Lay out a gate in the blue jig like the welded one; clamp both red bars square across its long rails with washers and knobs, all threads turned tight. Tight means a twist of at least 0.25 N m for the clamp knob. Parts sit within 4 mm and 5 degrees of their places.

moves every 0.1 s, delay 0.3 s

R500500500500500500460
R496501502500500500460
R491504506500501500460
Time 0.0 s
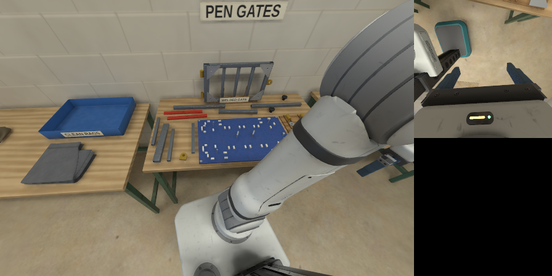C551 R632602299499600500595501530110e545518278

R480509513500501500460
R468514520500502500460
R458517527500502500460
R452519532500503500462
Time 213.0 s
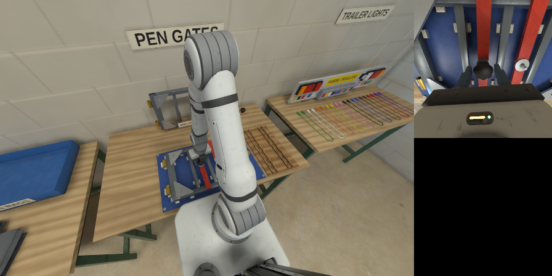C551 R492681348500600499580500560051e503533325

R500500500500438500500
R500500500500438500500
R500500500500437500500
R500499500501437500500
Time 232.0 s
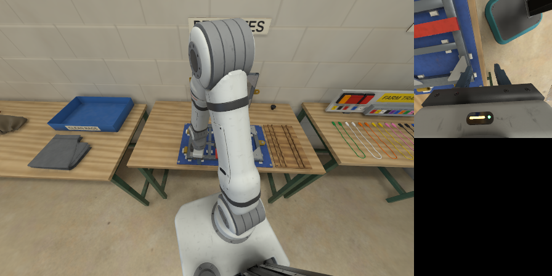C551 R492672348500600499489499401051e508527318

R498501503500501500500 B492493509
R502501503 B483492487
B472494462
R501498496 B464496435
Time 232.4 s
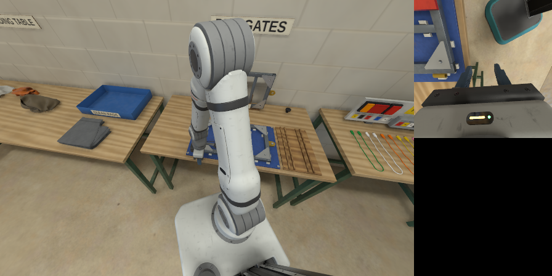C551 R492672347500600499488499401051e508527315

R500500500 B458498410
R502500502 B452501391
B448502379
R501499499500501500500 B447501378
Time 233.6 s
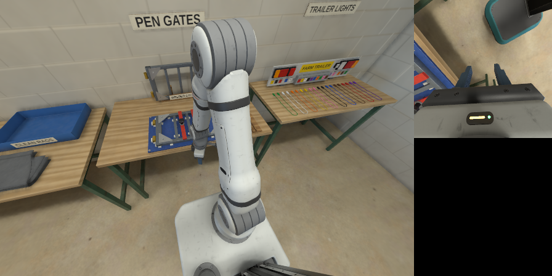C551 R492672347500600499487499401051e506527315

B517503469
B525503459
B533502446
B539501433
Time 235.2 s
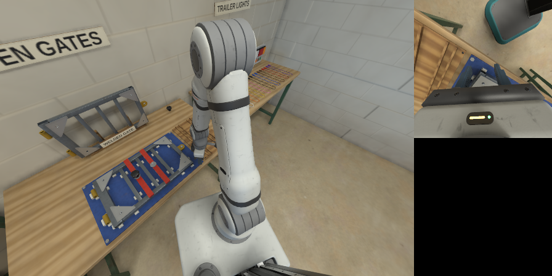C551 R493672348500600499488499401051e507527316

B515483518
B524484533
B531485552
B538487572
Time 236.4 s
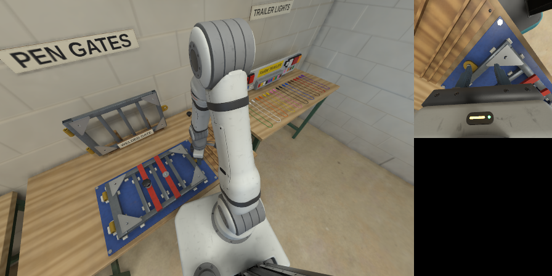C551 R492672347500600499488499401051e507527316

R499501501 B530508563
B520508547
R503499498500501500500 B511510524
hold
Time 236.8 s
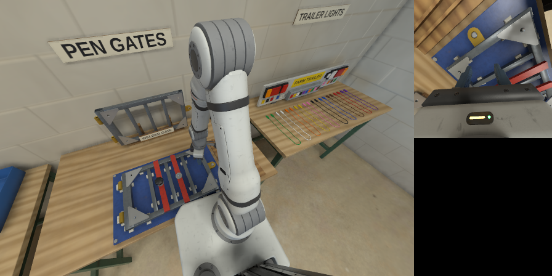C551 R492672347500600499489499401051e507527315

R500500500
hold
hold
R500500501
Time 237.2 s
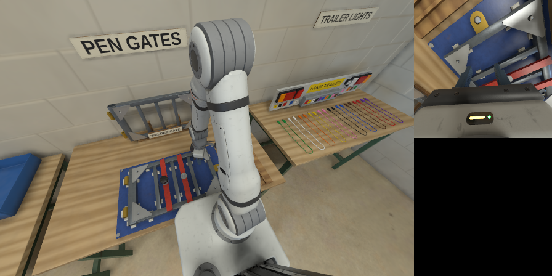C551 R492672347500600499488499401051e507527315

hold
hold
hold
R500500501500499500504 B500500500
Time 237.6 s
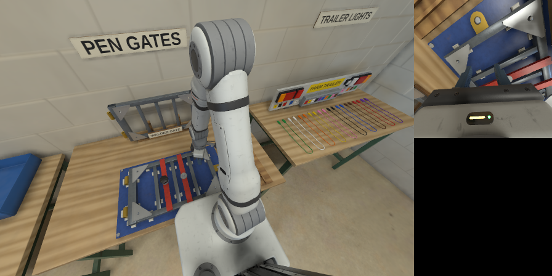C551 R492672348500600499488499401051e507527316

R502500506500496500500
R505500514500492500500
R510500528500483500500
R514500541500475500500
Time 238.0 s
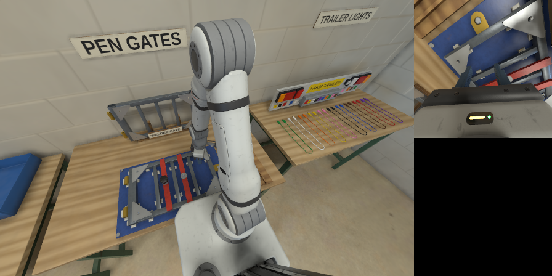C551 R492672349500600499490499400053e507527316

R518501551500469500500
R520501556500465500500
R520500559500463500500
R520500559501463500500
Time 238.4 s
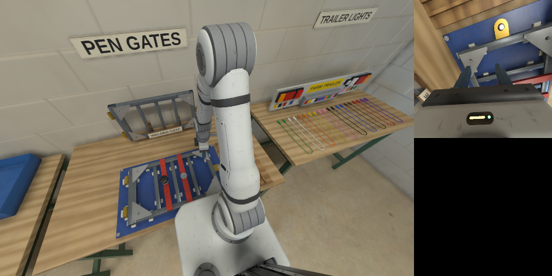C551 R498672364500600499522499402055e510530324

R520501559501464500500
R520501559501464500500
R520500559501463499500
R520500559501463499500
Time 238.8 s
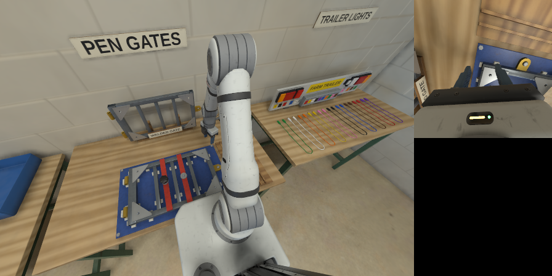C551 R506672388499600499568499427055e515538336

R520501559500463500500
R521501559500463500500
R521501559501463500500
R520500559501464500500
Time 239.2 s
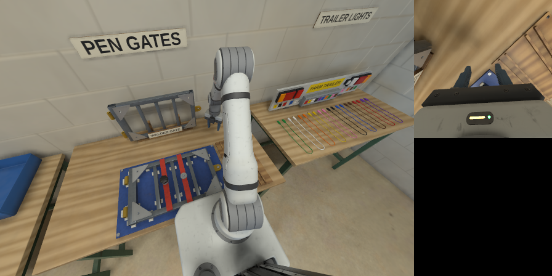C551 R513672410500600499594500465055e519545345

R520502558501464500500
R519505557501465500500
R516512548501470500500
R512518536501477500500
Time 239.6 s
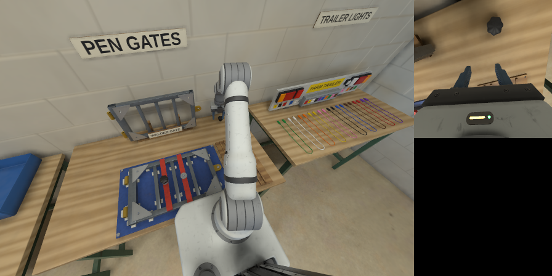C551 R523673437500600499597501523055e524564360

R506518521501487500500
R502513509501495500500
R500506502
hold
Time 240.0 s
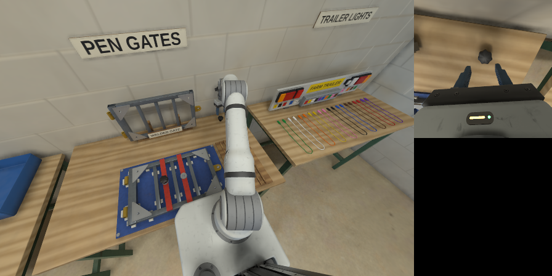C551 R528680453499600499584501554055e527583368

hold
hold
hold
hold
hold
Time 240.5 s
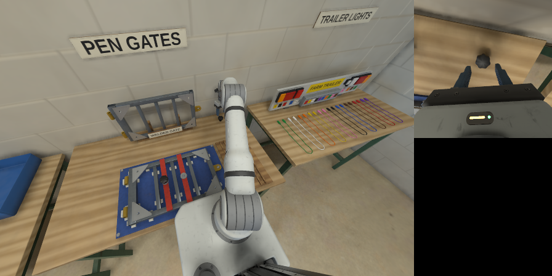C551 R528681454499600499584501554055e527584369

R500506500
R500514500
R500525500
R500530500
R500526499
R500516500
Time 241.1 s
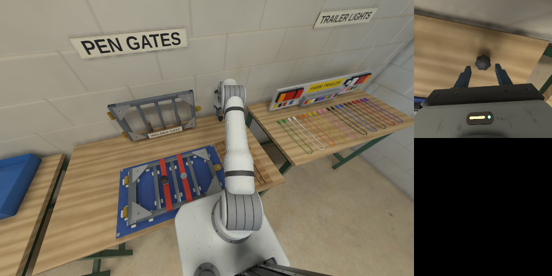C551 R528687454499600499584501554055e527587370

R500506500
hold
hold
R500500500500500500460
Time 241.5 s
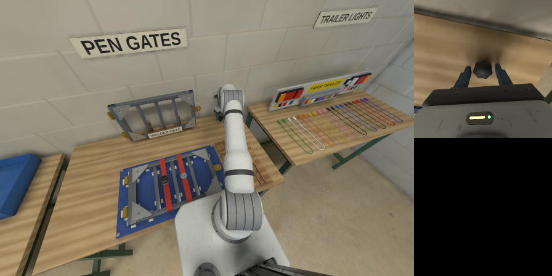C551 R528694454499600499584501554055e527592371

R500500500500500500460
R500500500500500500460
R500500500500500500460
R500500500500500500490
R501500500500500500490
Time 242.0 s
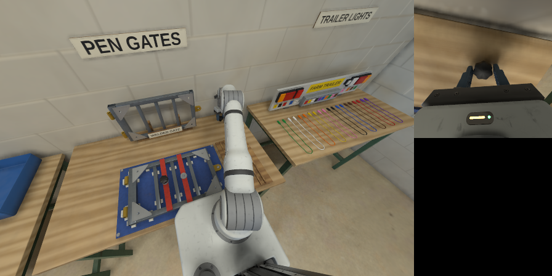C551 R528695454499600499584501554041e527593371

R501500500500500500490
hold
R500500499
hold
hold
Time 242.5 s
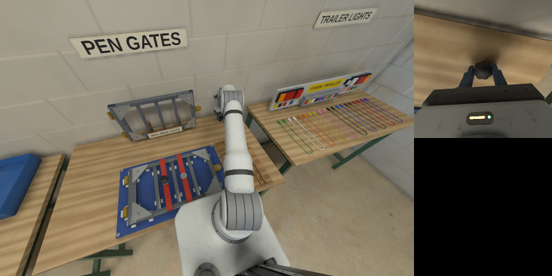C551 R529695454499600499584501554041e527593371

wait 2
R500493500
R499484499500499500500
R498468497500497500500
R496456492500494500500
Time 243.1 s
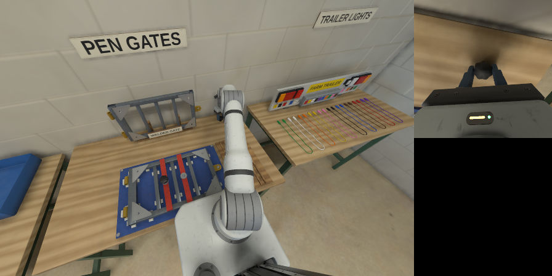C551 R528694453499600499584501554041e527592371

R491450481500486500500
R485454468500478500500
R479467455500469500500
R475482447499463500500
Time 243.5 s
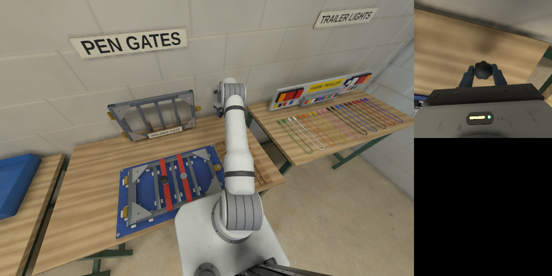C551 R527678450499600500578501563041e526578366

R473494443499460499500
R472499443500459500500
R472500442500459500500
R473499442499459500500
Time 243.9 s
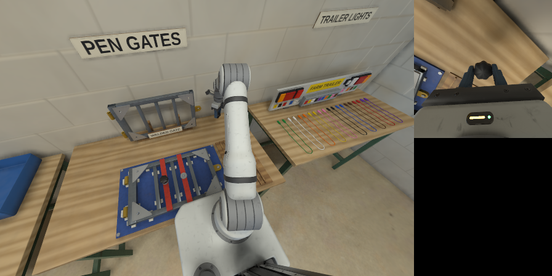C551 R517669430500600500538500592041e521556354

R472499443499459500500
R472500443499459500500
R473500443499459500500
R473500442500459500500
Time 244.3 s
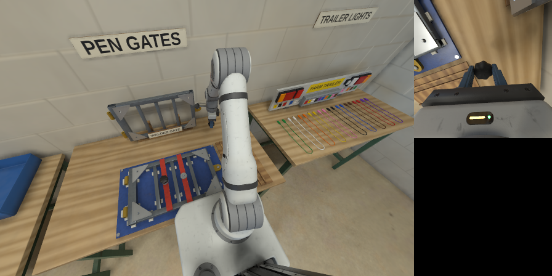C551 R507669409500600500488500599041e517546345

R472499443500459500500
R472499443499459500500
R473500443499459500500
R473500443499459501500
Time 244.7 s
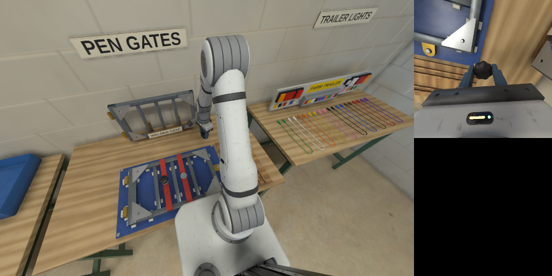C551 R494669382500600500429500570041e509534330

R472500443499459501500
R472500443499459500500
R472500443500459500500
R473502444500460500500
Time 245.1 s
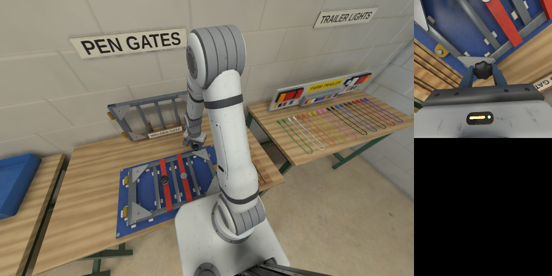C551 R482669358500600500402500519041e503529318

R477506451499465501500
R481511462499472501500
R488513477499483500500
R493512490500492500500
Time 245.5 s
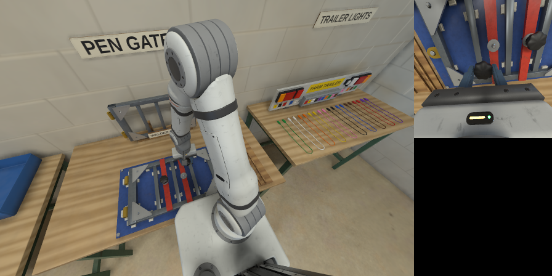C551 R472670336501600500407501463041e496526308

R498507497
hold
hold
hold
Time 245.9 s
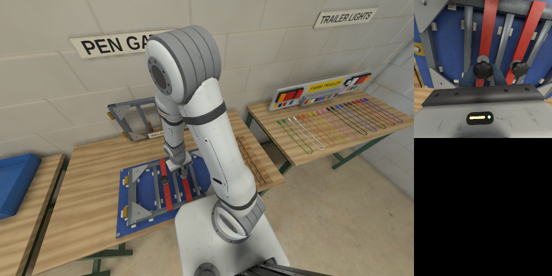C551 R469674329500600500414500448041e491528308

hold
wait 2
R500502500
R499505500
R499507500
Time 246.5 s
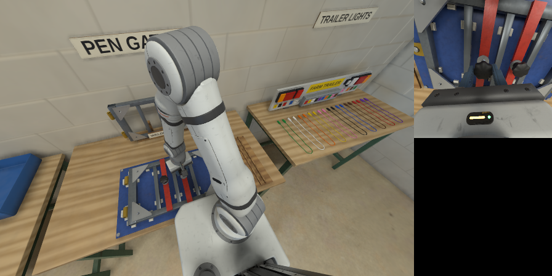C551 R469674330500600500414500449041e491528308

R500508500
R501508500
R501508500
R500507500
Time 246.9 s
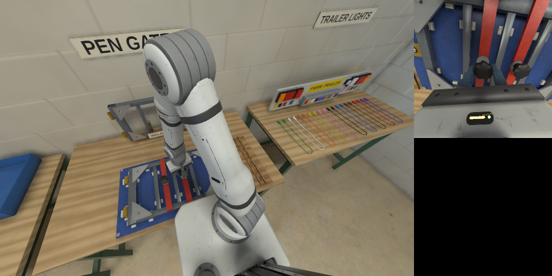C551 R468677330500600500414500449041e489530310

R500506500
R500504500
R500502500
R500502500
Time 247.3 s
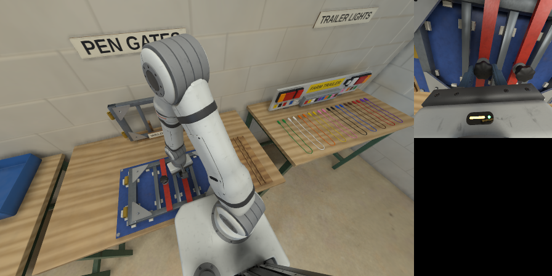C551 R469680330500600500414500449041e486532312

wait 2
R500502501500523500500
R499501501499546500500
R499501501500557500500
R500501501500558500500
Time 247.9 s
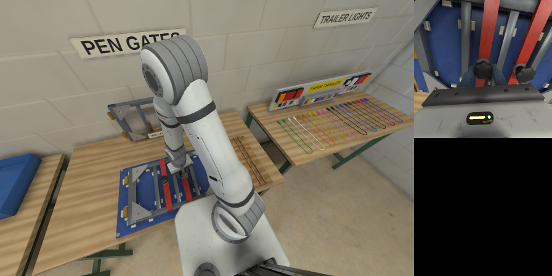C551 R468680330500600500409500458041e486532312

R500501501500559500500
R500501501500559500500
R500501501500559500500
R500501501500558500500
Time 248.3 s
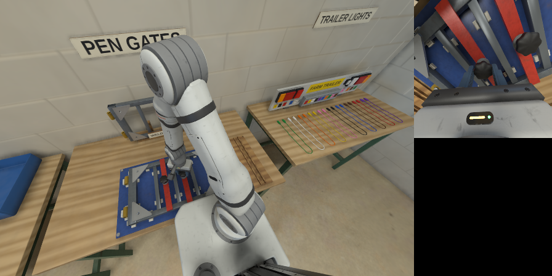C551 R468680330501600499407501537041e486532313

R500501501500559500500
R500501501500559500500
R500501500500559500500
R500501500500558500500
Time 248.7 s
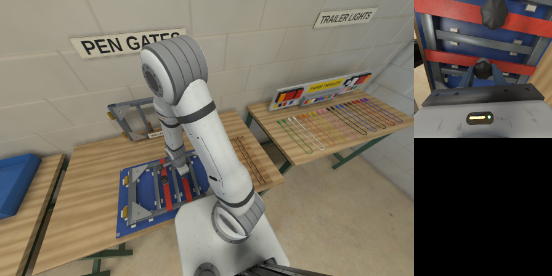C551 R468680330500600499465501594041e486532313

R500501500500558500500
R500501500500559500500
R500501500500559500500
R500501500500559500500
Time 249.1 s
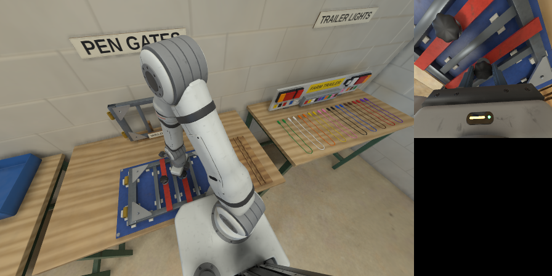C551 R468681330500600499545500589041e486532312

R500501500500558500500
R500501500500558500500
R500501500500559500500
R500501500500559500500
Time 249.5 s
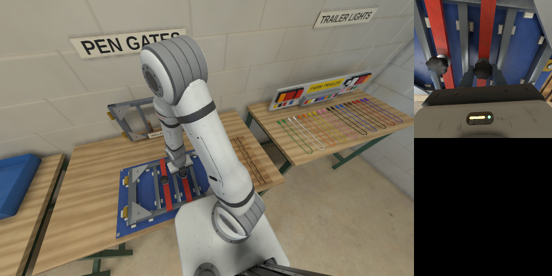C551 R468681330500600500596500528041e486532313

R500501500500559500500
R499501500500559500500
R499501500500558500500
R499500500500558500500
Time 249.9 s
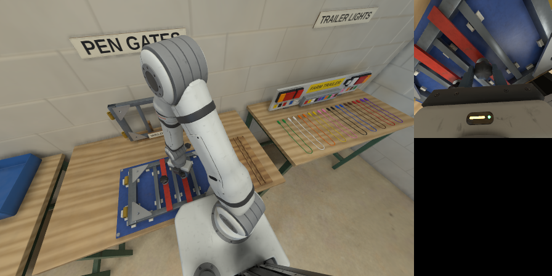C551 R468681330500600500585499448041e486532313

R499500500500559500500
R499500500500559500500
R499500500500558500500
R499500500500555500500
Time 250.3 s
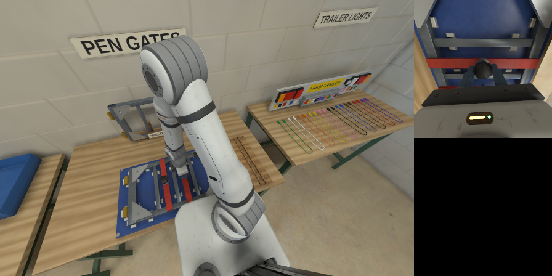C551 R469681330501600500519499402041e486532313

R499500500500536500500
hold
hold
hold
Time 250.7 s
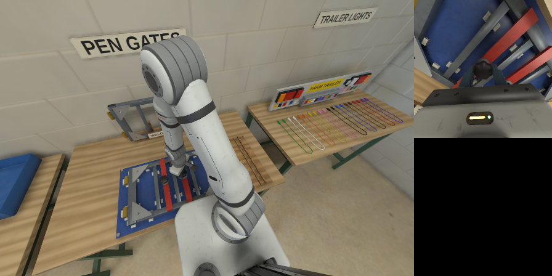C551 R469681330501600500451500413041e486532313

R499500501500501500511
hold
hold
hold
R500499499500486500500
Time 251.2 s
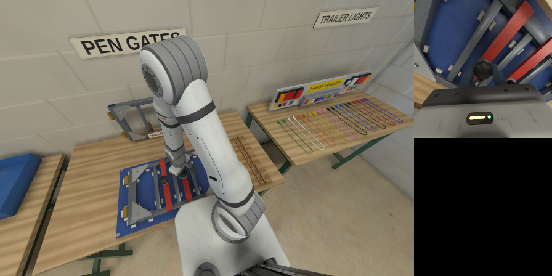C551 R469681330501600500449500414041e486532313

R500499500500463500500
R500500500500445500500
R500500500499439500500
R500500500499438500500
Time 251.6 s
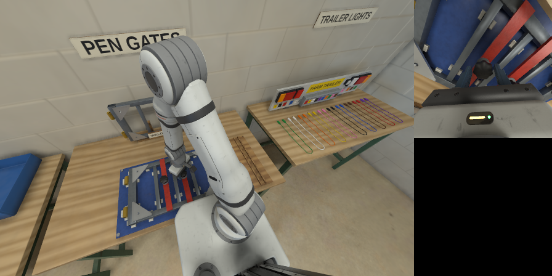C551 R468681330501600500461500408052e486532312

R500500500500438500500
R500500500500438500500
R500500499500437500500
R500500500500437500500
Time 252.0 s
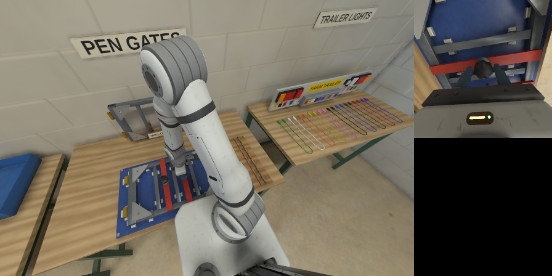C551 R468681330501600499545499410052e486532313

R501500500500438500500
R500500500500438500500
R500500500500438500500
R500499500500438500500
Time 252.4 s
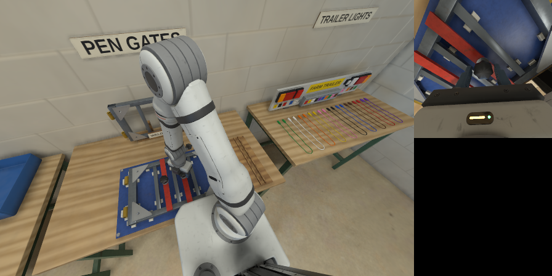C551 R468681330501600500595499468052e486532312

R500499500500438500500
R500500500500438500500
R500500500500438500500
R500500500500438500500
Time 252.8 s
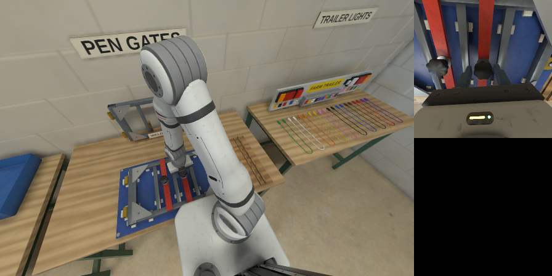C551 R468681330500600500585500553052e486532312

R501500500500437500500
R501500500500437500500
R500500500500438500500
R500500500500438500500
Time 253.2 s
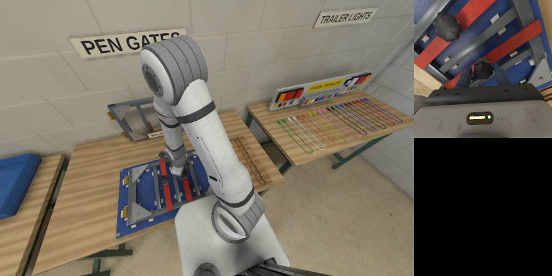C551 R468681330500600499501501600052e486532313

R500500500500438500500
R500500500500438500500
R500500500500438500500
R500499500500437500500
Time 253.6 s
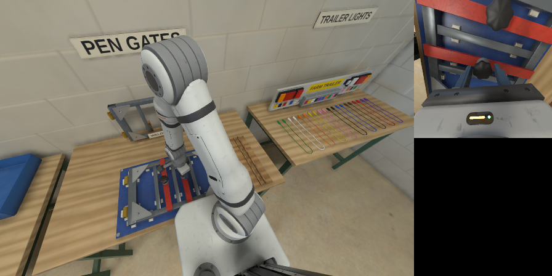C551 R468681330500600499423501563052e486532313

R500499500500437500500
R500500500500451501460
R500500500500475501460
R500500500500493500460
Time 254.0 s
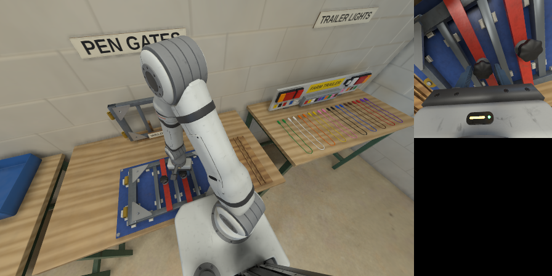C551 R468681330501600499402501480052e486532313

R500500500500500500460
R500500499500501500460
R500500499500500500490
R500500499500513500490
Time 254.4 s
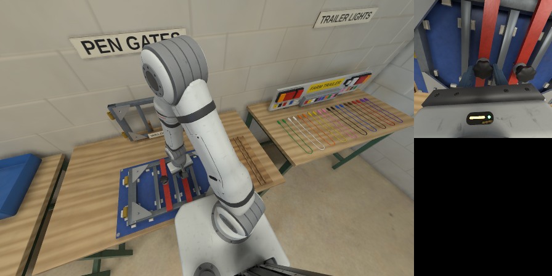C551 R468681330500600499414500448041e486532313

R500500499500537500490
R500500499500555500500
R500500499500562500500
R500500499500563500500
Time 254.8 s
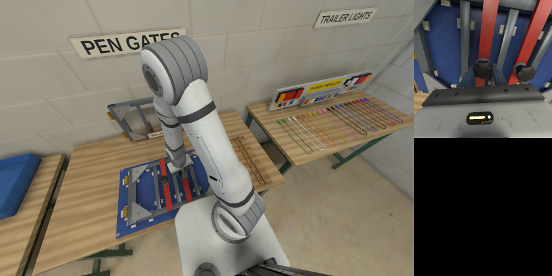C551 R468681330500600499411500454041e486532313

R500500499500563500500
R499500499500563500500
R499500499500564500500
R499500499500564500500
